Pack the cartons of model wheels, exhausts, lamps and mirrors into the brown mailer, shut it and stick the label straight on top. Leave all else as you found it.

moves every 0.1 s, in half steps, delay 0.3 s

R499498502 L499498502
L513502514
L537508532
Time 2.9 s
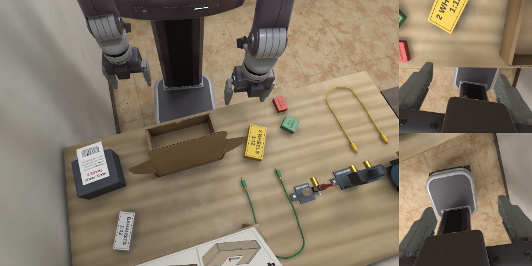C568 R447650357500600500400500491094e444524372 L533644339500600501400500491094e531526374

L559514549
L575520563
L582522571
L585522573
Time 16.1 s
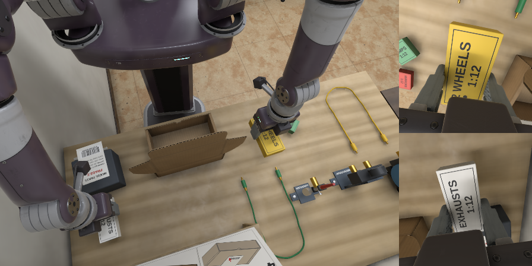C568 R439651260500600500405500470044e432542306 L547651316500600500405500470057e537527336

B487497498
B473493496
B459490495
B449487494
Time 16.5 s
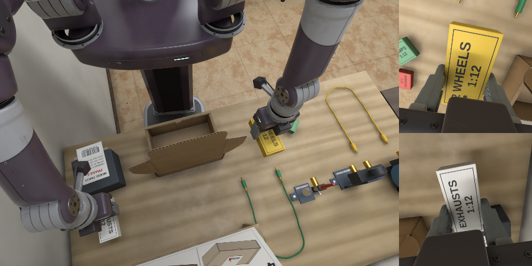C568 R439652260500600500405500470044e432542306 L547652316500600501405500470057e537527336

B443486493
B442486492
B443486493
B449487494
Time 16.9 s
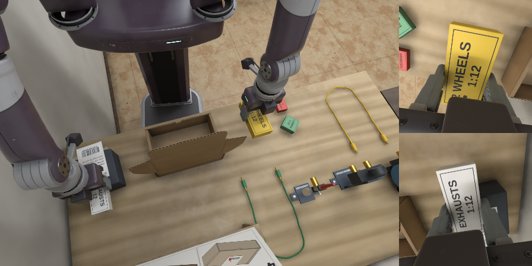C568 R430651279500600500404500471044e425541323 L539651333500600500404500472057e531527351

B458489495
B472493496
B486497498
hold
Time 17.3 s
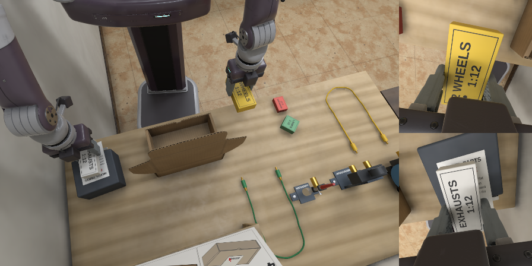C568 R420651302500600500404500473044e416542346 L530651354500600500404500473057e522527372

hold
hold
hold
hold
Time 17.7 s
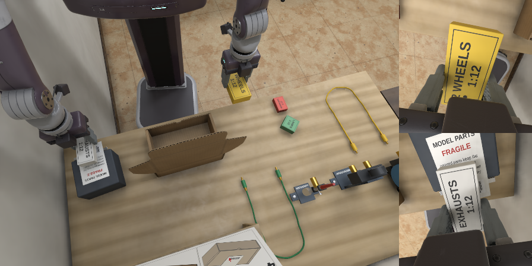C568 R418651307500600500403500474044e413542354 L528651358500600500403500474057e519527379

hold
L499498502
hold
hold
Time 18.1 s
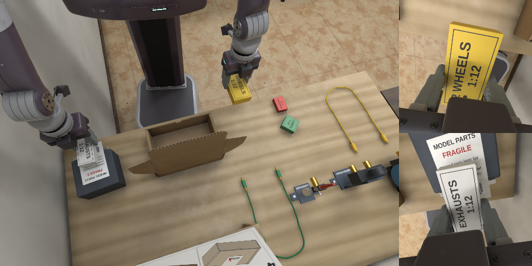C568 R418651307500600500403500474044e413542354 L528651358500600500403500474057e519527379

hold
L483498486
L465500464
L449502444
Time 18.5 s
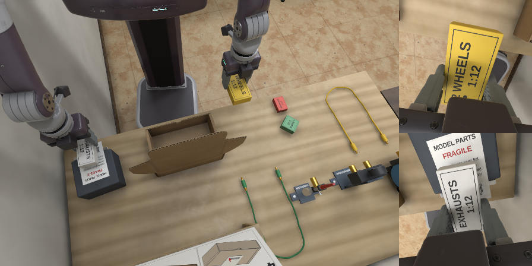C568 R418652307500600500403500474044e413542354 L528651358500600500403500474057e519527379

L439504434
L433504428
L433504428
L434504429
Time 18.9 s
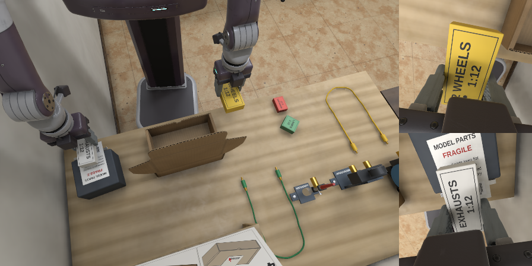C568 R418652307500600500403500474044e413542354 L521652350501600501403501474057e515529375

L434504429
L435502427496498503500
L438502431
L450502447
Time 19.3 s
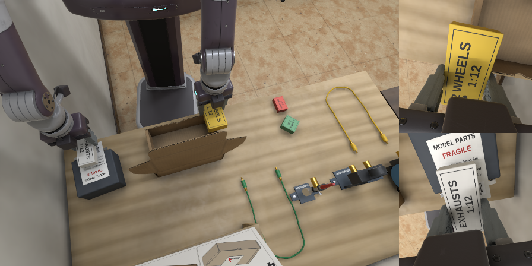C568 R418652307500600500403500474044e413542354 L507654334501600501403501474057e505533367

L465502464
L481498480
hold
hold
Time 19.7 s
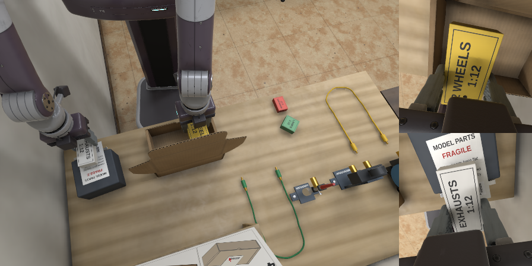C568 R418652307500600500403500474044e413542354 L496655321500600500404500473057e498539362

hold
L503516495
L503536486
L503554486
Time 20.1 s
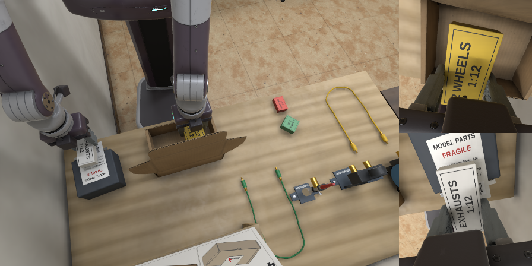C568 R418652307500600500403500474044e413542354 L494655320500600500404500473057e496540361

L503562490
L503564495
L501558498
L501546498
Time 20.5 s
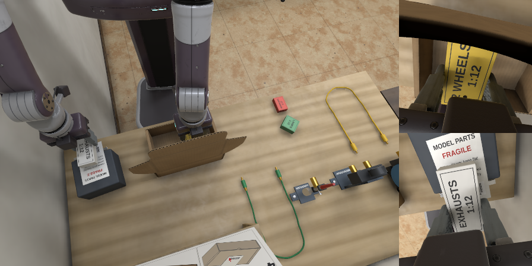C568 R418652307500600500403500474044e413542354 L495664317500600500404500473057e496547357

L501530498
L501512498
L499502502
hold
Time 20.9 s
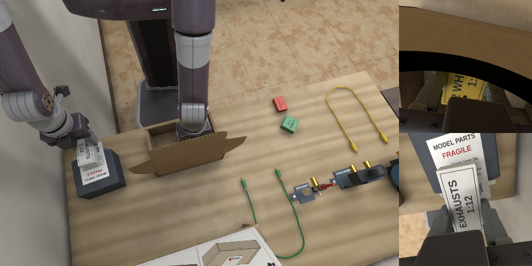C568 R418652307500600500403500474044e413541354 L495676316500600500404500473057e497557353

hold
R529500505 L501498503500502500510
R560502508 L501494503
R587504512 L501468503500500500500
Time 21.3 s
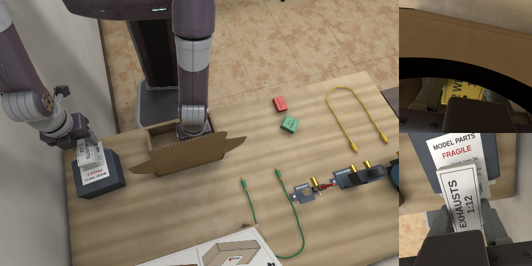C568 R418652307500600500403500474044e413542354 L495677316500600500404500473057e497559352

R602504514 L502440505
R610504513 L501414510
R610504513 L508404514500496500500
R609504515 L537418523502488501500
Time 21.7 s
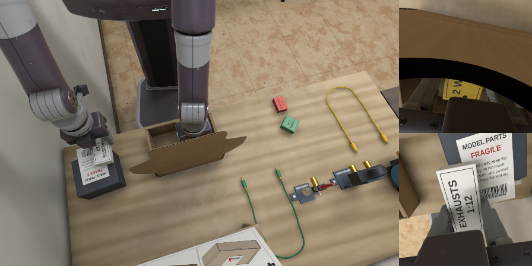C568 R432653308499600500403499474044e419542354 L495673316500600500404500474067e497557353

R607504514 L571446533503482499500
R608506512 L593470538503476499500
R603506512 L601482541503474499503
R584504510 L604490540500472500500
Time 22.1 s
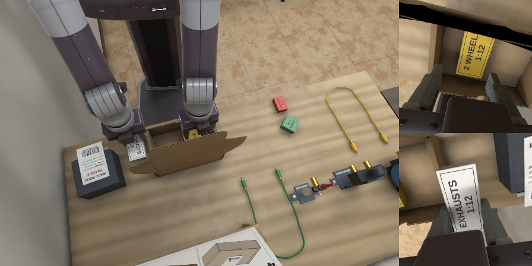C568 R455654311499600500403499474044e433546356 L500656319500600499405499468067e499542360

R561502509 L605494538501472498500
R531500506 L605500534501472498500
L605508525501472498500
L606516520501472498500
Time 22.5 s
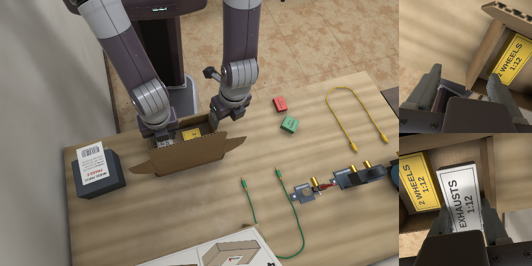C568 R474656313499600500403499474044e444553358 L522652327499600499413499451070e511537365

L608520517501472498503
L609522515501472498500
R499496502 L609522515501474498500
L607522514499474497500
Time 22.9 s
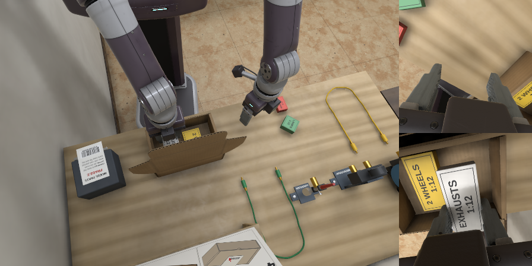C568 R477656314500600500404500474044e446554359 L543655331499600500424499435073e525539368

L602522514499474497500
L582518514499478497500
L559512510499484497500
L533504507
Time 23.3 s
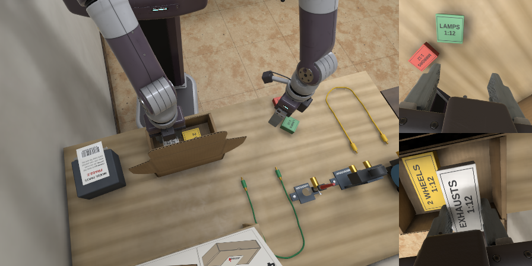C568 R477655313500600500404500474044e446554359 L566660334499600500438499421073e539547369

hold
L499498502
hold
hold
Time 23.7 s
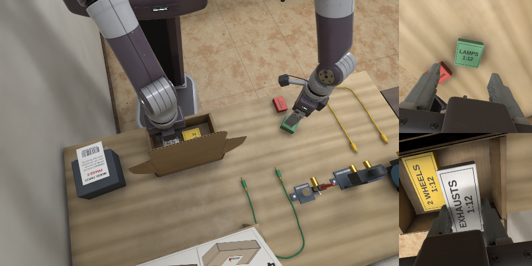C568 R477655313500600500404500474044e446554359 L577662335499600500446499416073e546552371

hold
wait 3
R498516495 L502516497
R501538487498498499500 L507536492
R502558488 L508550491
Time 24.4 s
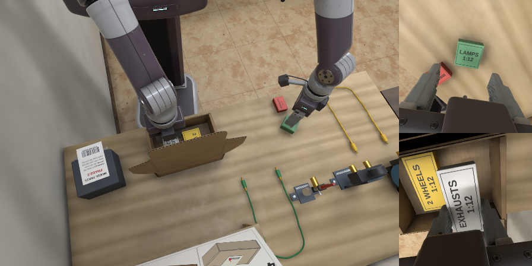C568 R477655313500600500404500474044e446554359 L577662335500600500446500416073e546553371

R502564492 L507552492
R499562497 L502546497
R498556499 L500536500
R499542497 L499522502
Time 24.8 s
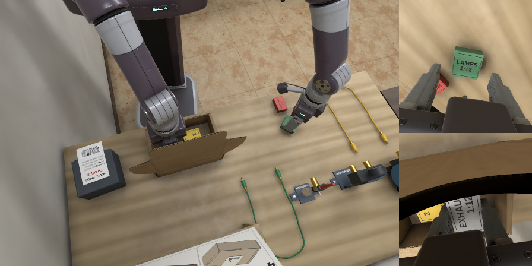C568 R478665311500600500404500473044e447561357 L578671333500600500446500416073e548559369

R499528497 L499512502
R500514500500500500500
R499504502 L497500501
hold
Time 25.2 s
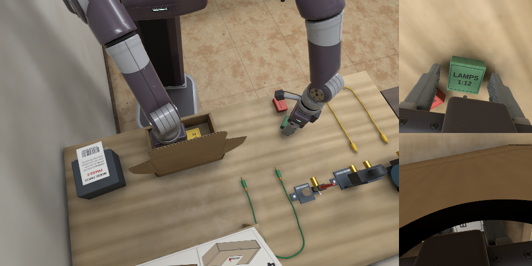C568 R478676310500600500404500473044e448572355 L579678333500600500446500416073e549567367

L498498503500500500468
hold
hold
hold
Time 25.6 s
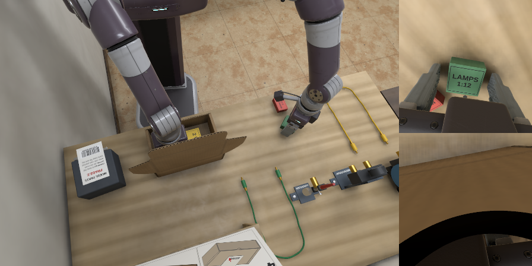C568 R478677310500600500404500473044e449574354 L579679332500600500446500416073e549567367

L497496501
L497496501500500500492
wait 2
R499498502500500500510 L499468502500504500500
R499492502 L496438503500508500500
R495468504 L490412501500512500500
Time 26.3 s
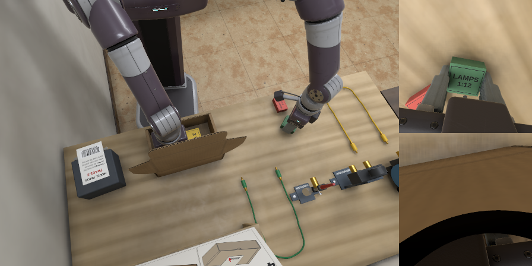C568 R478677310500600500404500473044e448574354 L579678333500600500446500416046e549567367

R494438506 L479402500500518500500
R495412509498500499500 L452412496500522500500
R491400509498498499500 L425432490502524501500
R472414505489490499500 L404464487502524501500
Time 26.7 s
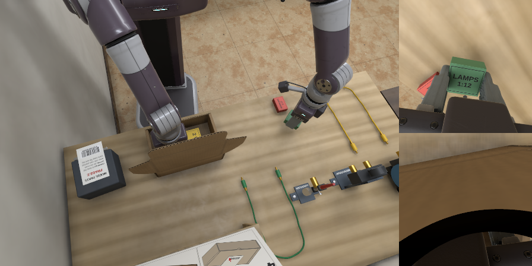C568 R478673310500600500404500473054e448572355 L578665332500600499440500420046e547558369

R453440501480484498500 L394486484502524501500
R444462498473480499500 L390498484500524500500
R440474496469478501497 L390500484499524502500
R443478496469478506500 L391502485499522502500
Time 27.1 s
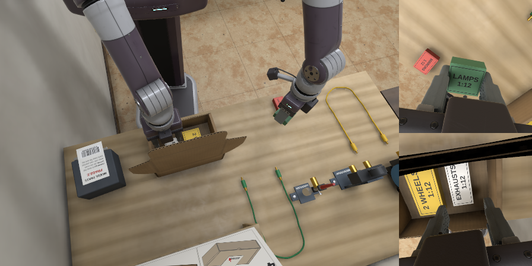C568 R474655311501600494405499469054e445554358 L562654330500600500427500431046e538545369

R447478493468478507500 L389502486499522502500
R450478491467480509500 L390502487499522502500
R453480490466480511500 L390500484499522502500
R457480487467482514500 L389502486500522500500
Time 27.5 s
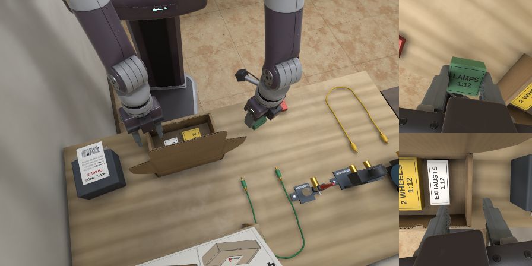C568 R463650310503596473411490455051e439541364 L539655327501600500417501444046e525541366

R460480485469484515497 L390502484500522500500
R460480482471482516500 L391500485499522502500
R462480478476480514500 L396500485499522502500
R465482476493476505500 L415500489499518502500
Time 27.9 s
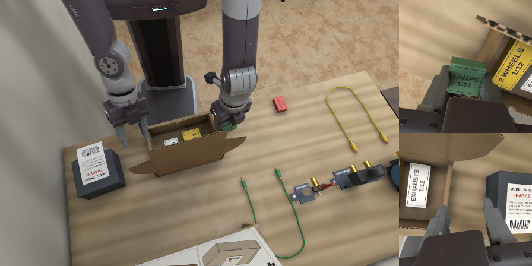C568 R453646307501588452420472447051e432540372 L517656324501600500409501458046e511540363

R473484475508470498500 L439500491499512502500
R478486474516466495500 L466500495501506503500
R485484473516466493500 L489500499
R490486474515466490500
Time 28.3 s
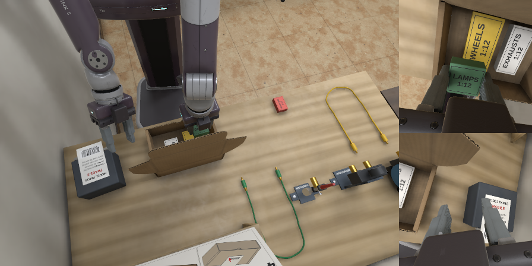C568 R446643302505582443432461438048e425543378 L498656321501600500404501472046e499541361

R492486473513466489497
R495488472511464488500
R499488469510464487500
R502486467508466486500
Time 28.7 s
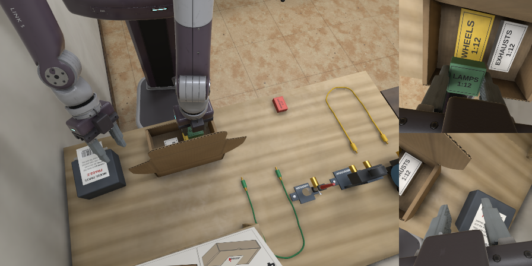C568 R443640297523587457448473419047e420534364 L495656320500600500404500473046e497541361

R507486467505466487500
R510490466503466486500
R512492466503466483500
R511492472502472485500
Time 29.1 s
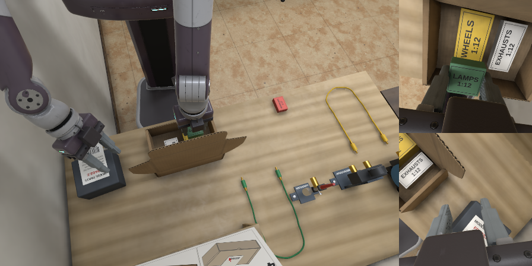C568 R443638290540587472469484406045e414536355 L495656320500600500404500473046e497541361

R508494482501480489500
R506494490
R504496497499498497500
hold
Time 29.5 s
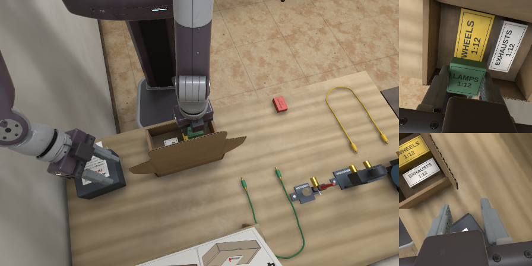C568 R445637284554583485489489401045e410545348 L495656320500600500404500473046e497541361

R501498503498500499500
hold
hold
hold
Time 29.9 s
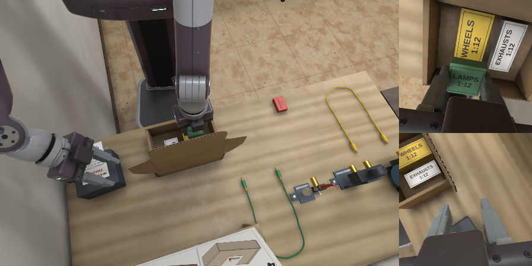C568 R446637283555582486492489401045e410548347 L495656320500600500404500473046e497541361

hold
L501498503
R501496503
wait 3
L503518495
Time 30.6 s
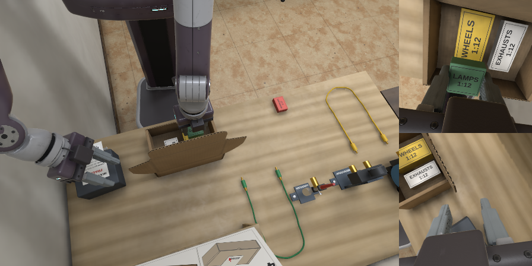C568 R446637283556582486492489401045e410548347 L495656320500600500404500473046e497541361

L504538489
R502500501 L505552487
L503556490
L501546494
L502530497
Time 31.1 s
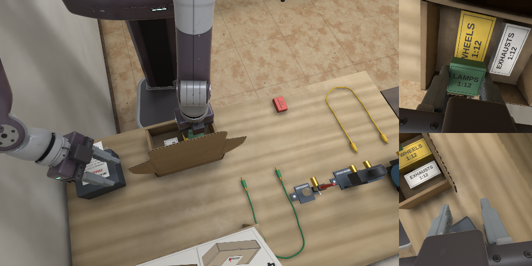C568 R446637283556582486492488401045e410547347 L496660319500600501404500473046e497545358

L500514500
hold
hold
R499498502
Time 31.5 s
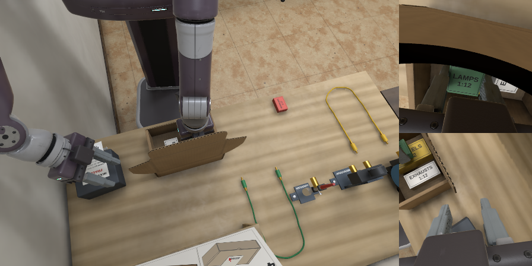C568 R446637283556582486492489401045e410548347 L496670317500600501404500473046e497553355

L500498500498500499511
hold
L501498503500500500500
hold
hold
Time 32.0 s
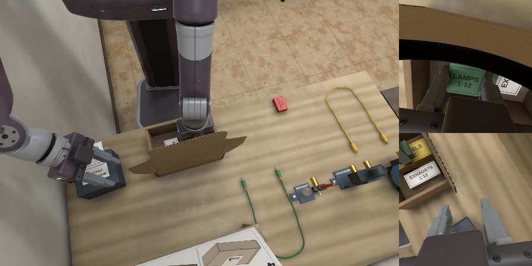C568 R446637283556582486492489401045e410548347 L496671317500600500404500473046e497554354

hold
L499494502
L500470504
L502446508
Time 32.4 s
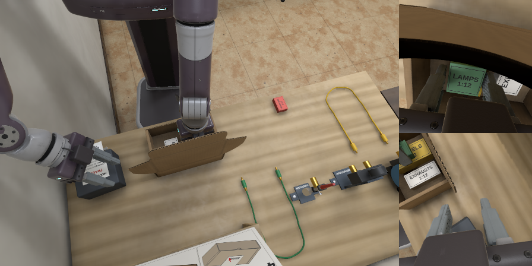C568 R446637283556582486492489401045e410548347 L496671317500600500404500473057e497554354

L517430519
L536430529
L564454541
L585484545502502501500
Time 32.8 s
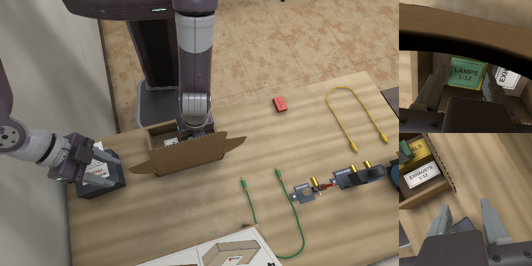C568 R446637283556582486492489401045e410548347 L496665317500600500404500473057e497549356

L593502547
L596504549501502498503
L595502551
L594504553
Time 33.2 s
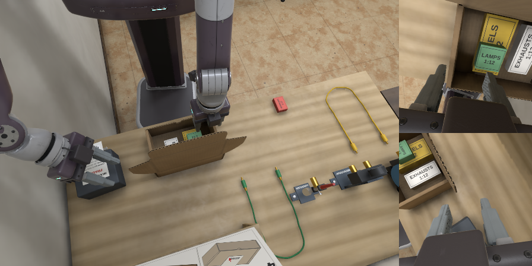C568 R446637283556582486492489401045e410548347 L508656325499600499404499474057e505539363

L593502550
L595504551
L595506551501502498500
L593508550
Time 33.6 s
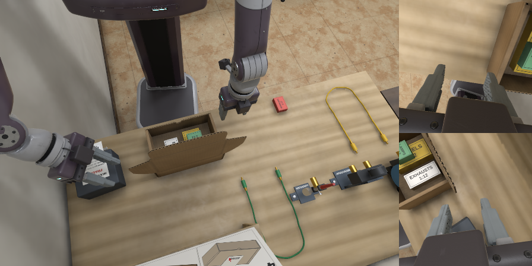C568 R446637283556582486492489401045e410548347 L528657334499600499403499474060e518538367

L593510550
L593514550
L592518549
L586518546501502498500
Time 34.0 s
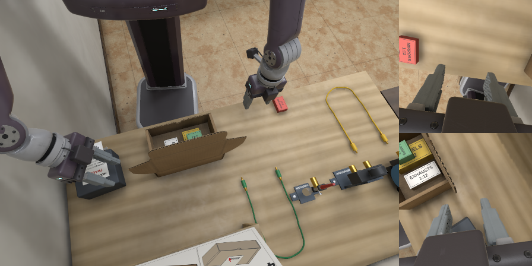C568 R446637283556582486492489401045e410548347 L548658344499600499403499475060e531538373

L572514540
L551510528
L527506517
hold
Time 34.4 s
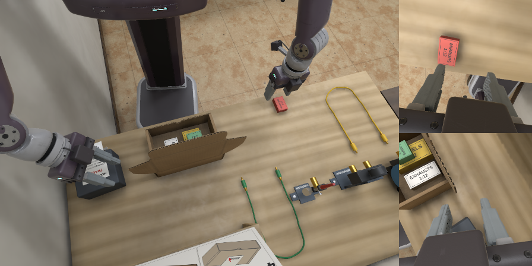C568 R446637283555582486492489401045e410548347 L566661354499600499403499476060e543543379

hold
hold
hold
hold
